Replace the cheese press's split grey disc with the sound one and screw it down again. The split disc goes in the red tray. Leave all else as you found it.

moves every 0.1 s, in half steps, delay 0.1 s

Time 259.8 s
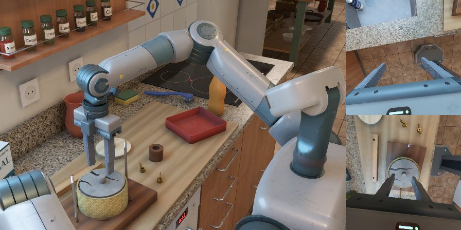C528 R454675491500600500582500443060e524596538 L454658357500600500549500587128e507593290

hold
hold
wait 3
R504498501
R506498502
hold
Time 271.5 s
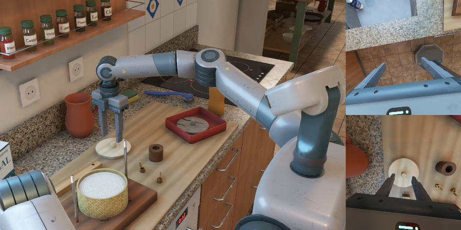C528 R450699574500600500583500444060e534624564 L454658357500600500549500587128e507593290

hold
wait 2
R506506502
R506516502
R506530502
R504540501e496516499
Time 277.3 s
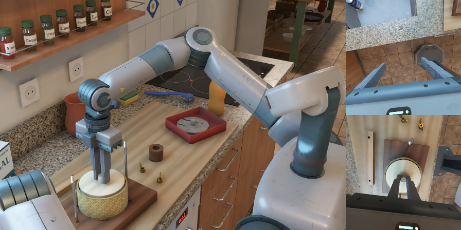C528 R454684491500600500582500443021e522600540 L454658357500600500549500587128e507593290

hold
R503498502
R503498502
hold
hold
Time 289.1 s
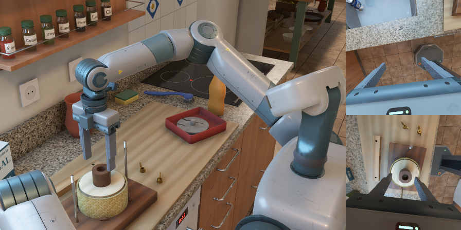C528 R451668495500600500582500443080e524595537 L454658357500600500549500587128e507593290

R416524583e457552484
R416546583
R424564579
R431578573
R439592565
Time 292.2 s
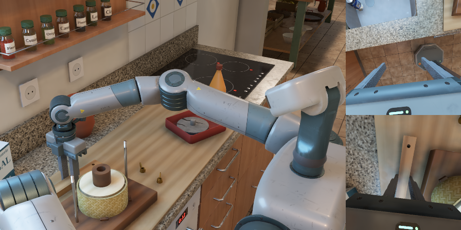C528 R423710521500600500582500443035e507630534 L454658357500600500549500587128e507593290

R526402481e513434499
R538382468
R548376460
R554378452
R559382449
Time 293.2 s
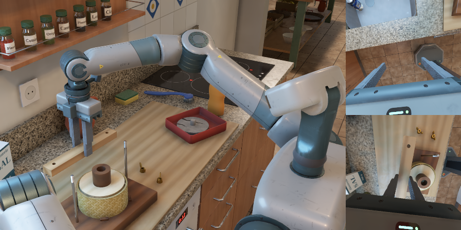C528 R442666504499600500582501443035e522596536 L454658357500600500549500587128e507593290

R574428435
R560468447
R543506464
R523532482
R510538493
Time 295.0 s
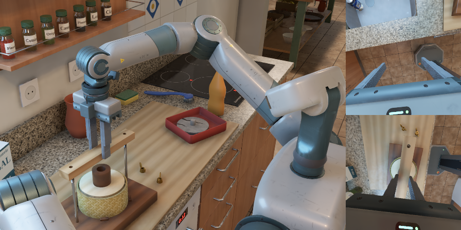C528 R454662491500600500582500443035e527591537 L454658357500600500549500587128e507593290

R504504501
R503506502
R503506502
R503508502
R504508501
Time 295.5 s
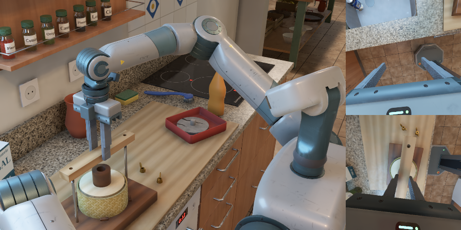C528 R454663491500600500582500443035e526592537 L454658357500600500549500587128e507593290

R503510500
R503510500
R503512500
R504512501
R504512501
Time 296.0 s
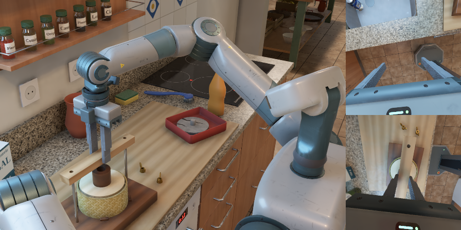C528 R454666491500600500582500443035e526593538 L454658357500600500549500587128e507593290

R503512502
R502512501
R502512501e493502495
R503512500
R504512501
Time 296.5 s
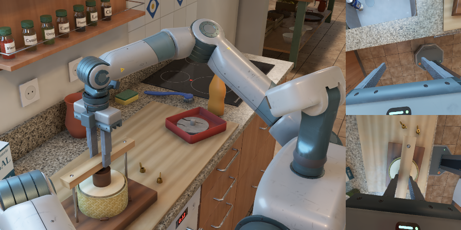C528 R454669491500600500582500443035e525594538 L454658357500600500549500587128e507593290

R504512501
R504512501
R502512501
R502508501
hold
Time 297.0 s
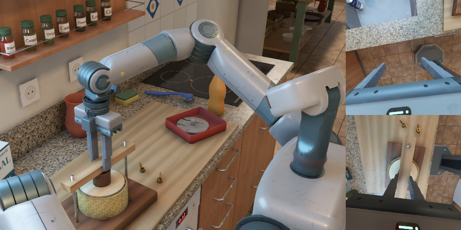C528 R454672491500600500582500443035e525595539 L454658357500600500549500587128e507593290

R504500501500500500530
hold
hold
hold
hold
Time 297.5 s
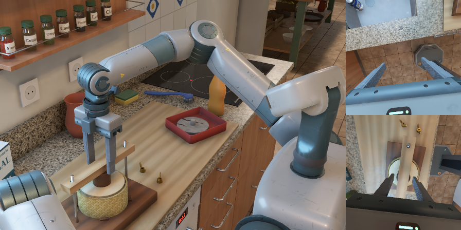C528 R454673491500600500582500443065e525595539 L454658357500600500549500587128e507593290

hold
R503484500
R504466501500498500500
R513440509502494501500
R527422521502490501500
R551420546500484500500
R574432565500480500500e572474554
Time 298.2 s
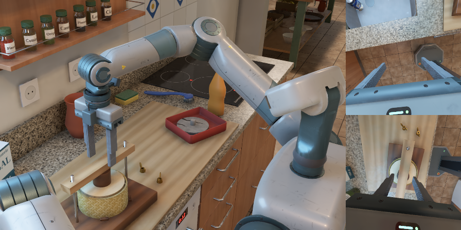C528 R456663493500600500584501446065e530590540 L454658357500600500549500587128e507593290

R591458582500478500500e585486573
R599484588500478500491e591498579
R600510591501478498500e590516584
R598532587500478497500e587530582
R590554581500478497500
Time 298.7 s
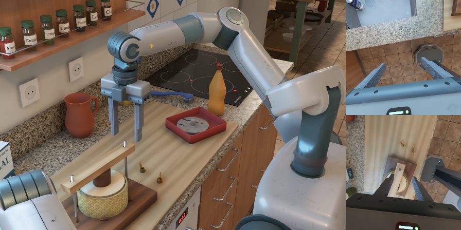C528 R475658511499600500592501461065e550590558 L455658357500600500549500587128e507593290

R583574574501478498500
R571592563500478500500
R560604553500478500500e547562555
R547616541500478500500e531564546
R537622531501478498500e515566538
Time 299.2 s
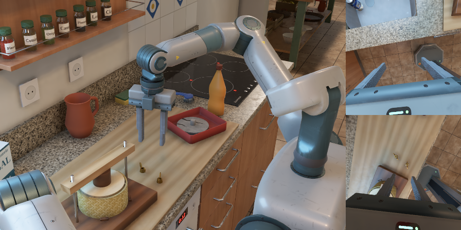C528 R490675525499600500597501476056e563603572 L454658357500600500549500587128e506593290

R525622520501480498500e501568530
R516614512500482500500e492562521
R508590506500486500500
R506564502
R503534500
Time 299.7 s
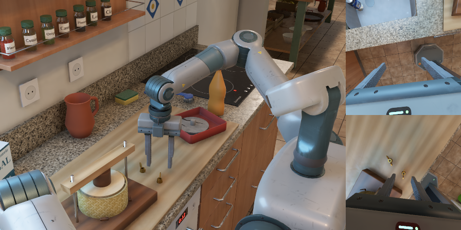C528 R494699528500600500599500490056e562614576 L454658357500600500549500587128e506593290

hold
hold
hold
R504508501
R504518501
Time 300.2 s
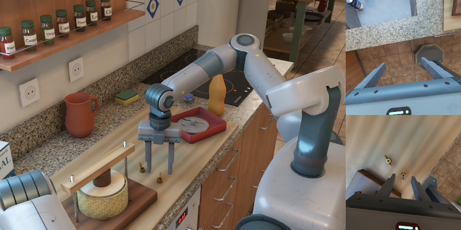C528 R494703528500600500600500490056e562616576 L454658357500600500549500587128e506593290

R504532501
R502540501
R502538501
R502532501
R502518501
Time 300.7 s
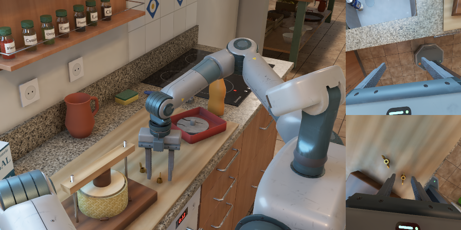C528 R494710528500600500600500490056e560620577 L454658357500600500549500587128e506593290

R503508500
hold
hold
hold
R502498501500500500460
R502498501500500500460
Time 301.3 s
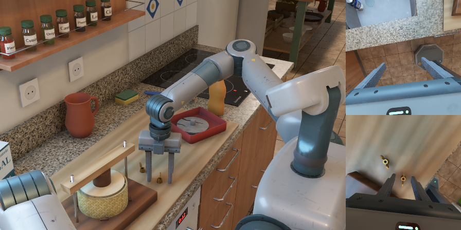C528 R495711528500600500600500490056e560621577 L454658357500600500549500587128e506593290

R502498501500500500460
R503498500499500502477
hold
hold
R503490500500502500500
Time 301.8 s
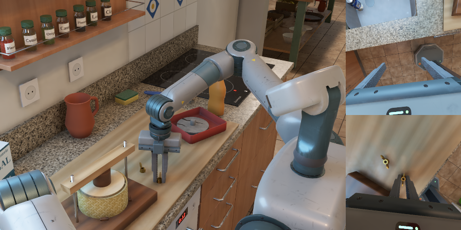C528 R495711528500600500600500490017e560621578 L454658357500600500549500587128e506593290

R502474501e501484496
R500444500500508500500e506464492
R497410498500516500500e509448487
R490380493500524500500e507436480
R482366487500528500500e500430473
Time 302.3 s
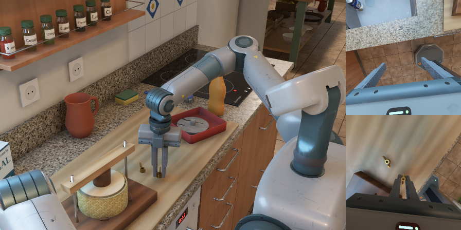C528 R494701528500600500599500484017e562613576 L454658357500600500549500587128e506593290

R472362480500530500500e488428465
R464364474500530500500e479428458
R453370469500530500500e464430450
R443376462500530500500e455432443
R433386457500530500500e443438435
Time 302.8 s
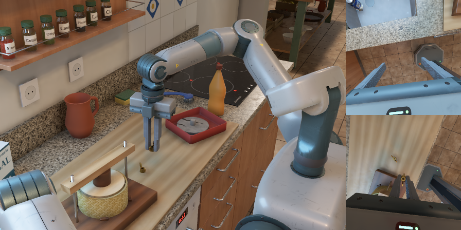C528 R486673524500600500593500463017e558598567 L454658357500600500549500587128e506593290

R422398451500530500500e432446427
R423430453500526500500e431462431
R436468459502522501500
R458506473500514503500
R481528489
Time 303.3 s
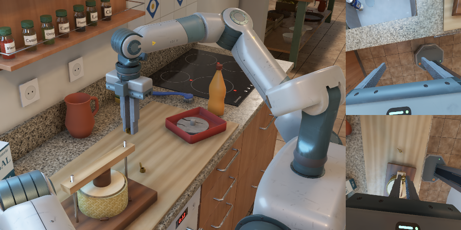C528 R471657514501600500584500445017e545590554 L454658357500600500549500587128e506593290

R497530498499502502500
hold
hold
R503500500
hold
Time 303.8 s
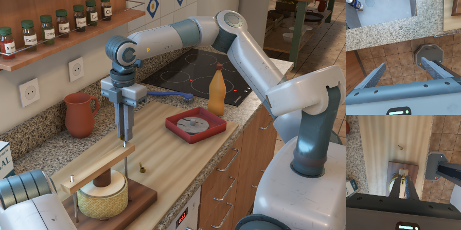C528 R469661513500600500583500444017e544592554 L454658357500600500549500587128e507593290

hold
R503500502
R503502502
R503504502
R503506502
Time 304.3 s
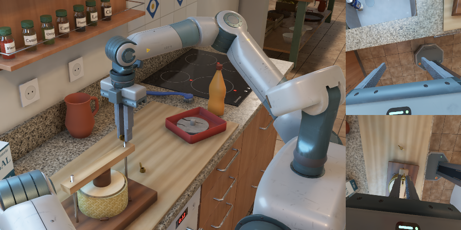C528 R469662513500600500583500444017e543592554 L454658357500600500549500587128e507593290

R504508501
R504508501
R504508501
R502508501
R502510501
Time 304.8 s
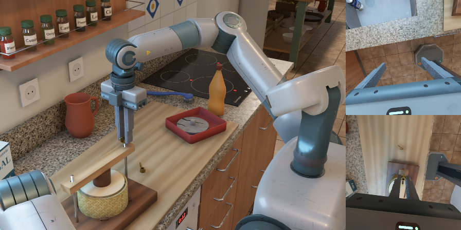C528 R469664513500600500583500444017e543593555 L454658357500600500549500587128e507593290

R502510501
R504510501
hold
R504502501500502500532
hold
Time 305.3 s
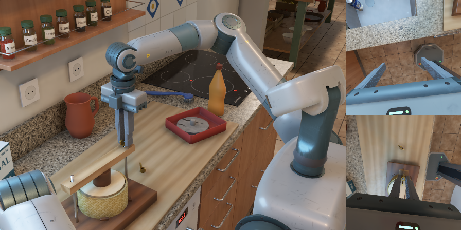C528 R469666513500600500583500444022e543594555 L454658357500600500549500587128e507593290

hold
hold
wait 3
R527496510500496500500
R552494520500492500500
R568494514499488502500
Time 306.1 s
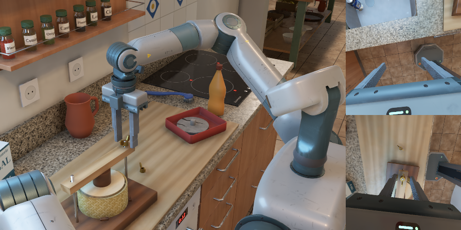C528 R472666514500600500583500445049e546594557 L454658357500600500549500587128e507593290

R566496498499488502500e543494523
R547498472500488500500e518490503
R528500451501488498500e492486484
R500498438501488498500e468490472
R477498439498486499500e453494466
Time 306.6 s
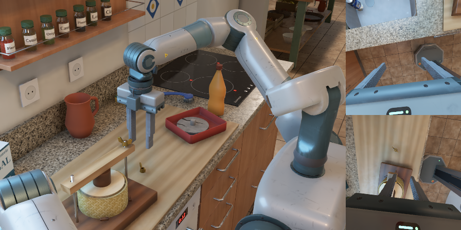C528 R481666509500600501588501452049e550591558 L454658357500600500549500587128e507593290

R460498457498486499500e447504467
R450500481498488499500e453510474
R454500514500488500500
R464500540499488502500
R486500561499488502500
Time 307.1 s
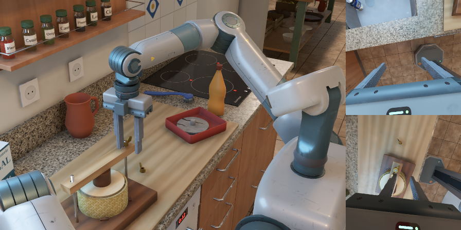C528 R471666506501600500592499461048e541593554 L454658357500600500549500587128e506593290

R509500570500488503500
R534500563500488503500
R550500548502488501500
R558498519500488500500
R554498490501488498500
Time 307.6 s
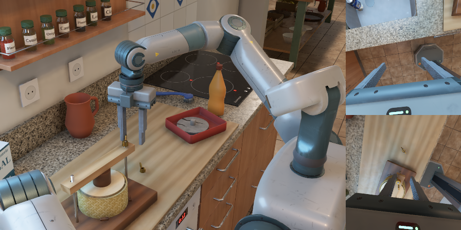C528 R477666517499600500595500469049e550596562 L454658357500600500549500587128e507593290

R540498462501488498500e506488495
R521498443500488500500
R495498438500488500500
R475498443500488500500
R458500465500488500500
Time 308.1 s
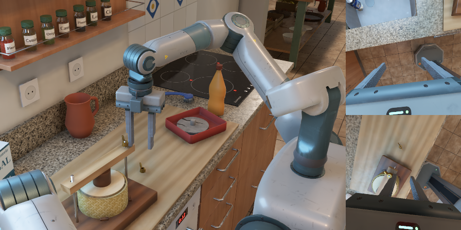C528 R480666507500600500597500478048e547594558 L455658357500600500549500587128e507593290

R450500494500488500500
R456500527498488499500
R467500550499488502500
R490500566499488502500e515516523
R513498571500488503500
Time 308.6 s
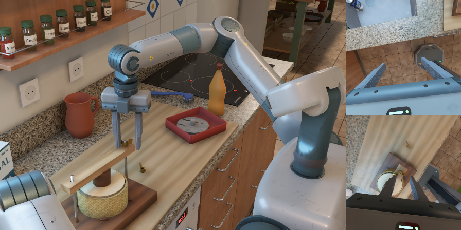C528 R471666511500600500599500487048e543597558 L454658357500600500549500587128e507593290

R537498558500488500500
R552498537500488500500
R555500505500488500500
R551498477502488501500
R535498451500488500500
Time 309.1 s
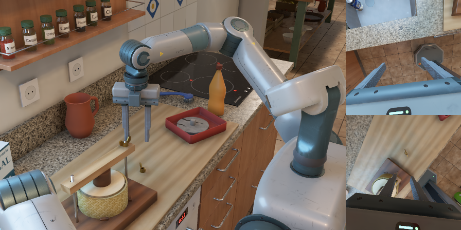C528 R479666518500600500600500496049e551598564 L454658357500600500549500587128e507593290

R515498437500488500500
R490498439498488499500e459490468
R469500451498488499500e452492464
R455500480500488500500e455502470
R450500508500488500500e464512482
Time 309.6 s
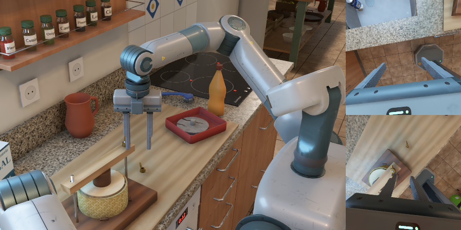C528 R477666507500600500600500504048e545596559 L454658357500600500549500587128e506593290

R458500539500488500500
R470498560499488502500
R494500570499488502500
R517500569500488500500
R541500549502488501500
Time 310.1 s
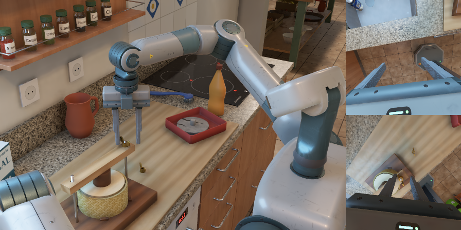C528 R472666517500600499599500513049e545601561 L454658357500600500549500587128e507593290

R553498523502488501500
R554498490502488501500
R550498464500488500500e515490503
R531498446500488500500
R510498438500486500500
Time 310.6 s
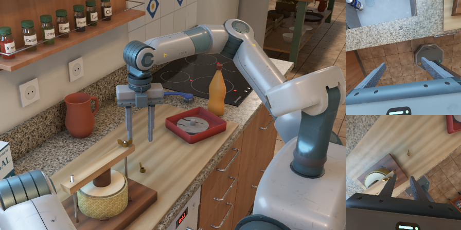C528 R481666516499600500598501522049e551600565 L454658357500600500549500587128e507593290

R483498444498486499500
R463500462498488499500
R451500492498488499500
R449500520500488500500
R458498546500488500500
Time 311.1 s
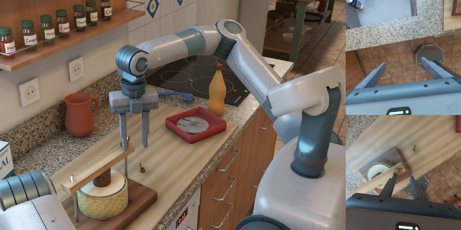C528 R474666510500600500595500531048e543600560 L454658357500600500549500587128e506593290

R472500564499488502500e502516511
R498500568500488503500
R517500556500488503500
R509500504
R486502454
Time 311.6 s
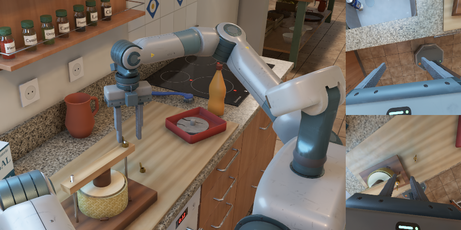C528 R472667520499600499592501539049e546603563 L454658357500600500549500587128e507593290

R479502440
hold
hold
hold
hold
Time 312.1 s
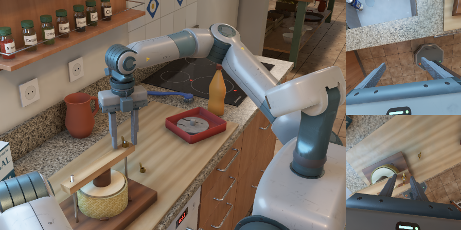C528 R469667513500600500592500539049e541602559 L454658357500600500549500587128e507593290

hold
hold
hold
R501498498
R503498500
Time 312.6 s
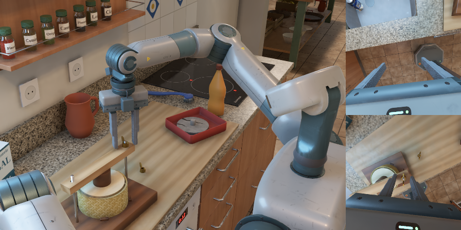C528 R469667513500600500592500539049e541603559 L454658357500600500549500587128e507593290

hold
hold
hold
R503498500500500500460
R503498500500500500460
R504498501500500500460
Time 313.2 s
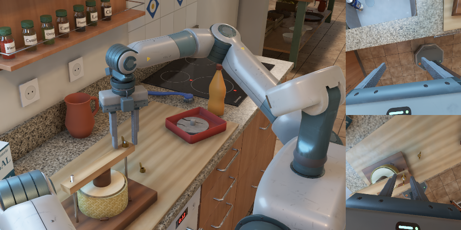C528 R469667513500600500592500539027e541602559 L454658357500600500549500587128e507593290

R500498500500500500483
R502498501500508500500
R502498501500544500500e501484491
R502498501500588500500
R502498501500620500500
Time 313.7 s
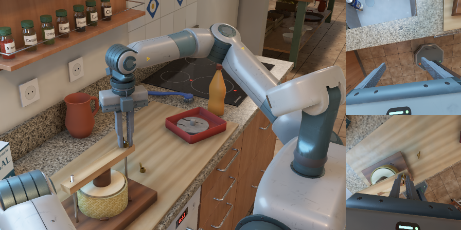C528 R469667513500600500596500527017e541600558 L454658357500600500549500587128e507593290

R502498501500632500500e507464483
R503498500500630500500
R503498500502624501500
R503498500502608501500
R503498500500590500500e504472483
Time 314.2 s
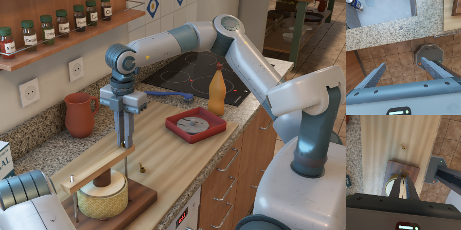C528 R469667513500600500579500439017e543593555 L454658357500600500549500587128e506593290

R503498500499570502500
R504498501499554502500
R504500501500536500500
R504500501500520500500
R504500501498512499500
